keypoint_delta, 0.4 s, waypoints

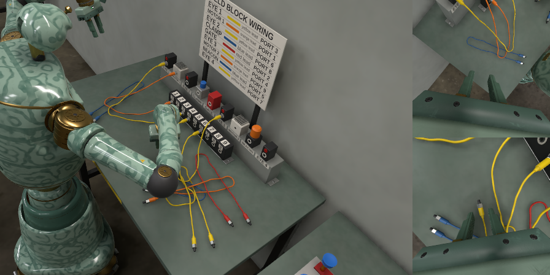R -52 1018 936, -5 97 24, 97 -1 22, 32. L -375 821 1384, 31 94 -14, -44 1 -90, 32. Base. Camera 1937, 8 71 70, 99 -12 0

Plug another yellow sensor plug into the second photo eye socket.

R497557496500501497500502498 L500500500 B500500500
